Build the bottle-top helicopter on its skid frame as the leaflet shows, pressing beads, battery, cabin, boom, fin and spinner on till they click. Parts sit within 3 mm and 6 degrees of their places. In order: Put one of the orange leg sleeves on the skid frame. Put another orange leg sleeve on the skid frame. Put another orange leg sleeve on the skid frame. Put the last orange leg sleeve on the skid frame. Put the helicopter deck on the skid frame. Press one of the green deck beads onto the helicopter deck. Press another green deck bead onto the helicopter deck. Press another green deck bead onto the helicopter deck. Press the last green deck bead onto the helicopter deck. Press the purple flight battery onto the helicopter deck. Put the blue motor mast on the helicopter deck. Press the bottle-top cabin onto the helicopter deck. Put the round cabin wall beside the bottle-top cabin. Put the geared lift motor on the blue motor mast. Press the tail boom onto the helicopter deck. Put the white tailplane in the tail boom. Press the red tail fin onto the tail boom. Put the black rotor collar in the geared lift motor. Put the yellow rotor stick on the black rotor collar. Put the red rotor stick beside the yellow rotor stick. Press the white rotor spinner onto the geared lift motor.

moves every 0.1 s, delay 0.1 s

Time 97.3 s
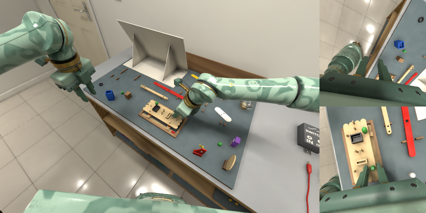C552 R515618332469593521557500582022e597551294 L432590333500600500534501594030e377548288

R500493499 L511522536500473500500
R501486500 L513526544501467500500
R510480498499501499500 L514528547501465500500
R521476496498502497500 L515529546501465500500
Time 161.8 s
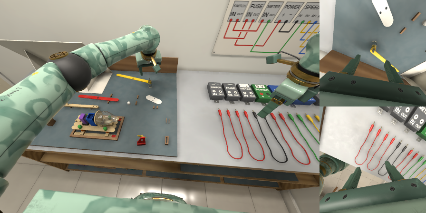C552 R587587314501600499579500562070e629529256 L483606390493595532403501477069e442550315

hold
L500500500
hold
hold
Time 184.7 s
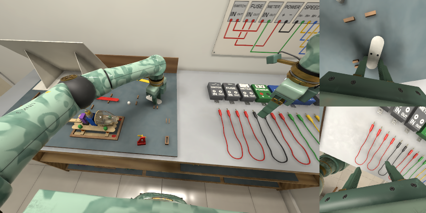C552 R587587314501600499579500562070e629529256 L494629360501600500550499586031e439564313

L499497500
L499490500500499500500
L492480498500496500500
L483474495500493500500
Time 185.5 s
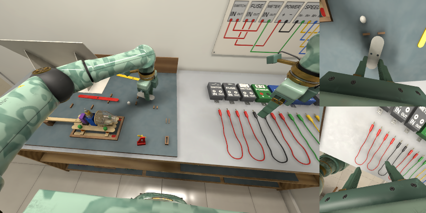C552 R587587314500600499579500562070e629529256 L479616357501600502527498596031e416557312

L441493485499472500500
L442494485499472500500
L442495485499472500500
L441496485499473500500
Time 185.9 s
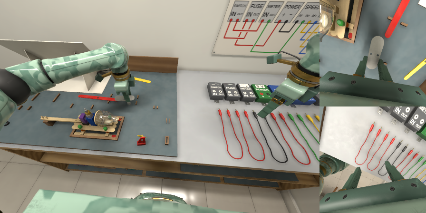C552 R587587314500600499579500562070e629529256 L454613351501600501487499599031e394553303

L441496485499472500500
L441496485499472500500
L441495485499472500500
L441495485499472500500
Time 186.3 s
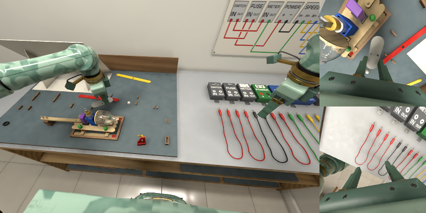C552 R587587314500600499579500562070e629529256 L429612345501600501448500586031e378549288

L442496486499473500500
L442496485499473501500
L442496485500473501500
L442495485500473500500
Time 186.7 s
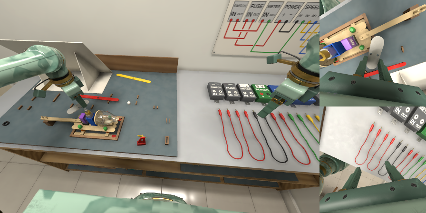C552 R587587314500600499579500562070e629529256 L408610339501600500422501562031e369547277

L444496486500473500500
L447498487499474500500
L454501488499478500500
L464503490500483501500
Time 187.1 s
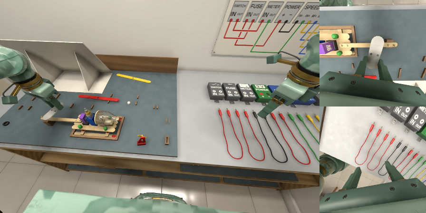C552 R587587314500600499579500562070e629529256 L381609333501600500403501523031e362544262

L476505494500488501500
L487506497500494500500
L494504498
L498501499
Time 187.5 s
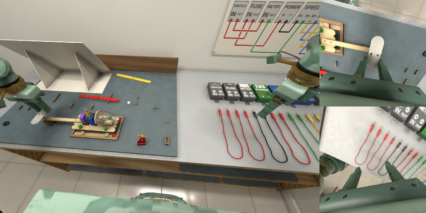C552 R587587314500600499579500562070e629529256 L372611331501600500400501508031e362544260

hold
hold
L500500500
L500502501501499500500
L500504501
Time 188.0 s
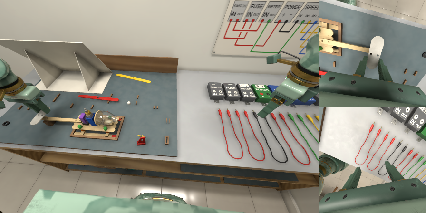C552 R587587314501600499579500562070e629529256 L372612331501600500400501508031e361544259

L500505501
L500505501501500500500
L500505501
L499505500
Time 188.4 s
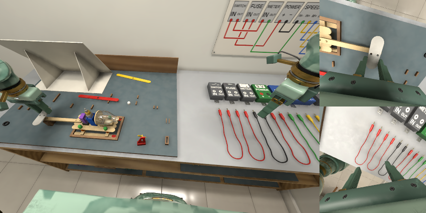C552 R587587314501600499579500562070e629529256 L372614332501600501400501507031e362544260

L500505500
L500505499
L500505499
L500505500
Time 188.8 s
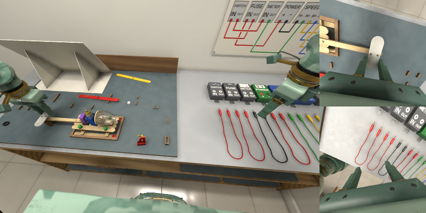C552 R587587314501600499579500562070e629529256 L371616332501600501400501507031e362545260

L500504500
L500503500
hold
hold
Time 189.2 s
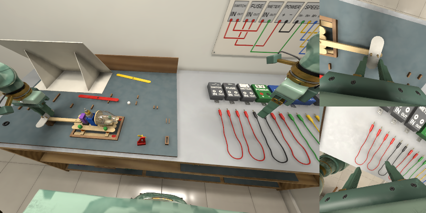C552 R587587314501600499579500562070e629529256 L371618332501600501400501507031e362545260

L500500500500500500511
hold
hold
L500500499
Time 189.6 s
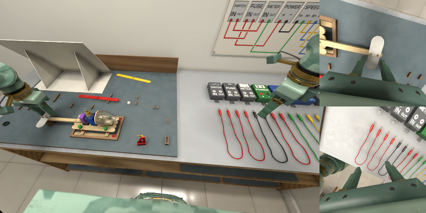C552 R587587314501600499579500562070e629529256 L371618332501600501400501507042e362545261

L501498499
L500492499
L501485499500502500500
L504480496500508500500
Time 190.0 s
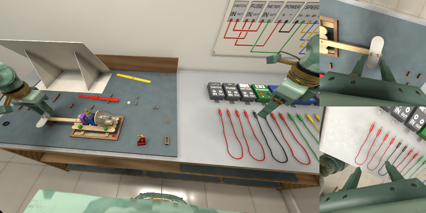C552 R587587314501600499579500562070e629529256 L372615331501600501400501508042e362545260

L508480491500516500500
L512485486500526500500
L516490483500533500500
L518495482499535500500
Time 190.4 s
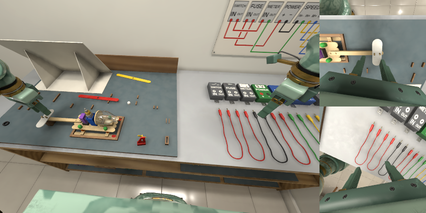C552 R587587314501600499579500562070e629529256 L377609326501600502409500542042e360543255

L519497483499535500500
L519498483500536500500
L519498483500536500500
L520499483499535500500
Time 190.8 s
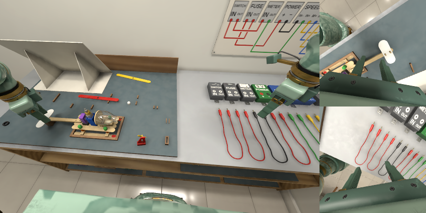C552 R587587314501600499579500562070e629529256 L384608320501600501438500579042e360542251

L521499484499534500500
L522498485500535500500
L523498486500536500500
L523498486499536500500
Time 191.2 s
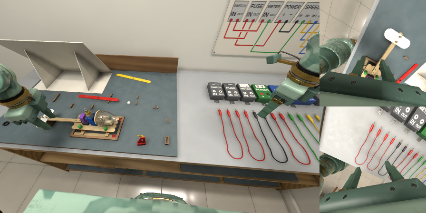C552 R587587314501600499579500562070e629529256 L394607313501600501493499600042e359541248

L524499487499535500500
L526499488500535500500
L527498489500536499500
L528498491500535500500
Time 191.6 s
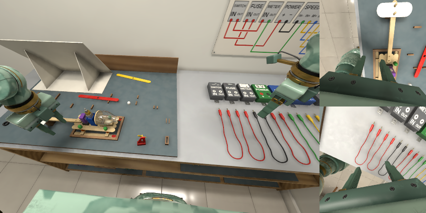C552 R587587314501600499579500562070e629529256 L405606307502600500545499589042e359541250

L528498492500535500500
L530498492500535500500
L532498492500535500500e504502522
L532499494500535500500
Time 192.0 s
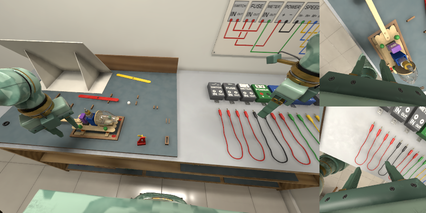C552 R587587314501600499579500562070e629529256 L418606304501600500583499555042e361543258

L533498496500536500500
L535499495500535500500
L536498496500535500500
L537498497500535500500
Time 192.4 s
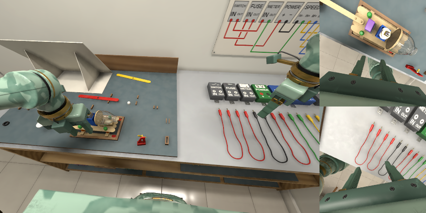C552 R587587314501600499579500562070e629529256 L431605302501600500599499511042e364545267

L537498498500535500500
L539498499500536500500
L540498500500535499500
L541498500500535499500
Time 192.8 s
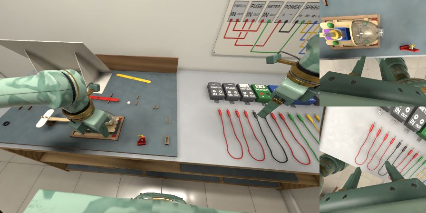C552 R587587314501600499579500562070e629529256 L447604301500600500591500459042e374548284

L541498500500535500500
L542498501501535500500
L542498501501535499500
L540500501500533499500
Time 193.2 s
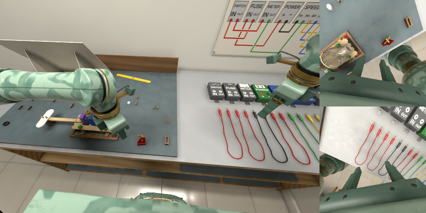C552 R587587314501600499579500562070e629529256 L467604302501600500553500415042e394552302

L537501502500530500500
L531503502501525500500
L524505501501519499500
L514506500500512499500
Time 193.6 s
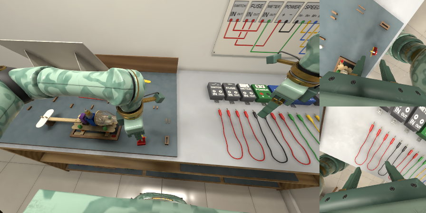C552 R587587314501600499579500562070e629529256 L479605302500600500520500402042e405554308

L507505500500506500500
L502503500
hold
L500500499500500499500
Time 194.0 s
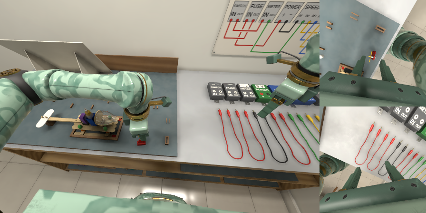C552 R587587314501600499579500562070e629529256 L482607302500600500512500401042e410557310

hold
hold
L499503499500500500490
L499508497
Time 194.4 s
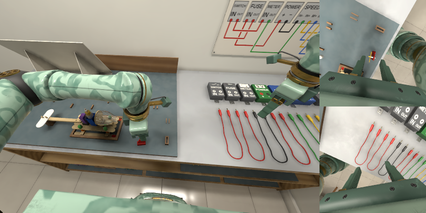C552 R587587314500600499579500562070e629529256 L482607302501600500511500401037e409558309

L499513496
L499515496499500501500
L499514497
L500512498500500500500
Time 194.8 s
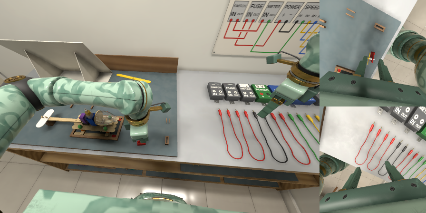C552 R587587314500600499579500562070e629529256 L482613301500600499511499401032e409562308

L500509499
L500505500
hold
hold
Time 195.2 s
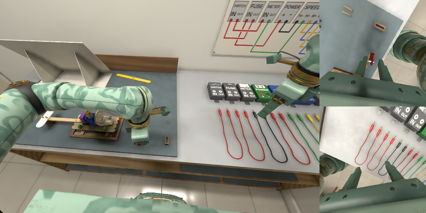C552 R587587314500600499579500562070e629529256 L482616301501600499511499401032e409564307

hold
L500500500500500500468
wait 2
L500499499
L500496499
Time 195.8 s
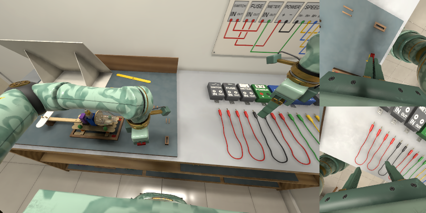C552 R587587314500600499579500562070e629529256 L482616301501600499511499401003e409565307

L499492499
L499485500
L500477500
L500473499
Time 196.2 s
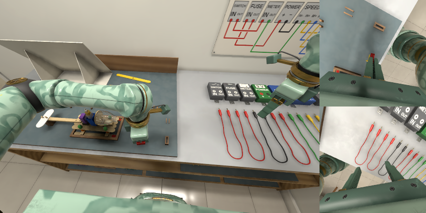C552 R587587314501600499579500562070e629529256 L482611301501600499511499401003e409560309

L500473499
L500481499
L500494500
L500503500
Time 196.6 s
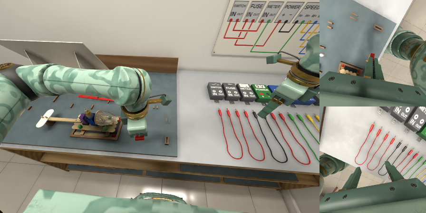C552 R587587314501600499579500562070e629529256 L482602301501600499511499401003e410553310

hold
hold
hold
B501502503
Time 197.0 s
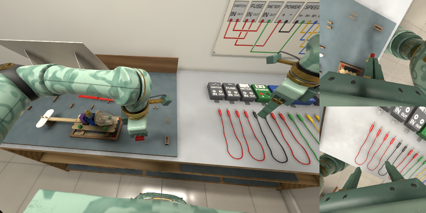C552 R587587314501600499579500562070e629529256 L482603301500600499511499401003e410554310

B502508513
B504517527
L497500500500500499500 B506526541
B508534553
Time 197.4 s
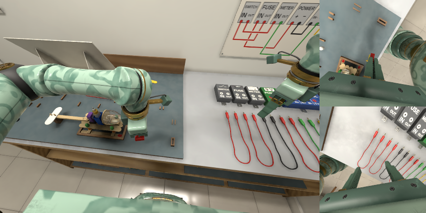C552 R587587315500600499579501562070e628529256 L482603301500600499511499401003e409554310

B508540563
B509543570
B509546573
B509547574
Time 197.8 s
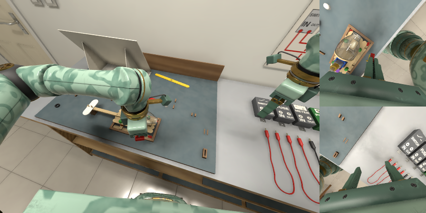C552 R587587314500600499579500562070e632529251 L482603301501600499511499401003e414554312

B509545571
B509542566
L501499499 B508537558
L501499499 B507530549
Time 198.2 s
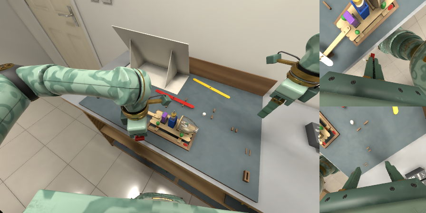C552 R587587314501600499579500562070e629529256 L482603301501600499511499401003e409554310

B505521534
B504513521
hold
hold
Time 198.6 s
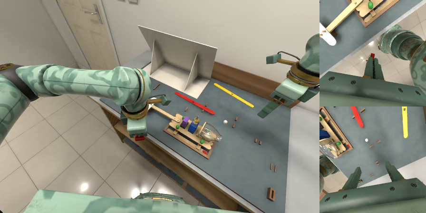C552 R587587314501600499579500562070e630529256 L482603301501600499511499401003e410554310

hold
hold
hold
hold
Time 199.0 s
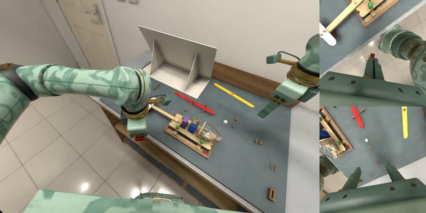C552 R587587314501600499579500562070e629529256 L482603301501600499511499401003e410554310

hold
L500499502500496500500
L500499505500492500500
L500498510500486500500
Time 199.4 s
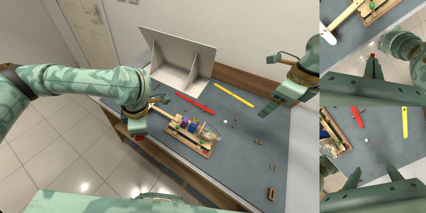C552 R587587314500600499579500562070e629529256 L482603301501600499515499401003e409554310

L500497513500480500500
L500496517500473500500
L500495521500469499500
L500495523500467500500
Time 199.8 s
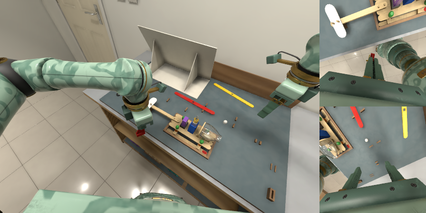C552 R587587314501600499579500562070e629529256 L482602308501600499547498411003e409550310

L500495523501466500500
L500495523501466500500
L500495523500466500500
L500495522500466500500
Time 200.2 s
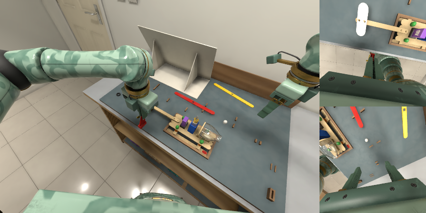C552 R587587314501600499579500562070e629529256 L482600319501600499587499451003e409544311

L500495522500466500500
L500495522500466500500
L500495523501466500500
L500496523501467500500
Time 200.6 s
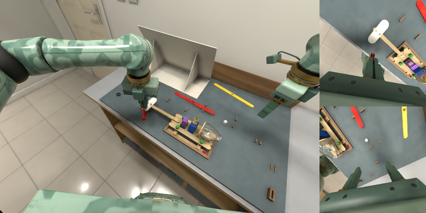C552 R587587314501600499579500562070e629529256 L482598328501600499600499494003e410540312

L500496523500467500500
L501496522500467499500
L501495522500466500500
L500497521500468500500
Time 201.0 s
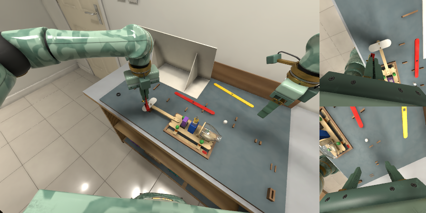C552 R587587314501600499579500562070e629529256 L483596339501600499588500548003e414535313

L500498520501470500500
L499501516501475500500
L500503513500480500500
L500505508500487500500
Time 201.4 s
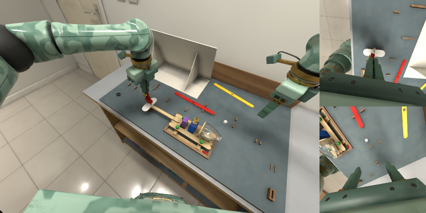C552 R587587314501600499579500562070e629529256 L483597347501600500563500578003e418534314

L500505504500493500500
L500503501
hold
hold
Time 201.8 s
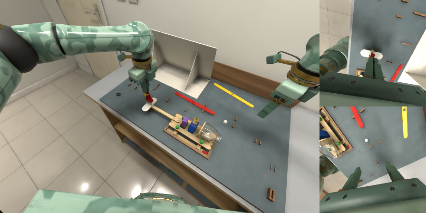C552 R587587314501600499579500562070e629529256 L483598348501600500558500581003e418534314

hold
hold
hold
L499499499
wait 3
L500501500
L499503500500499500500
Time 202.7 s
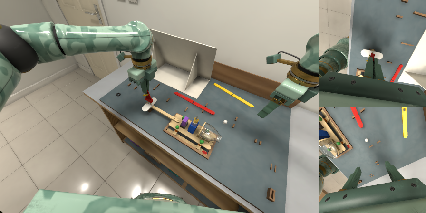C552 R587587314500600499579500562070e629529256 L482598348501600500558500581003e418534314

L499504500
L499504499
L499504499
L499504500
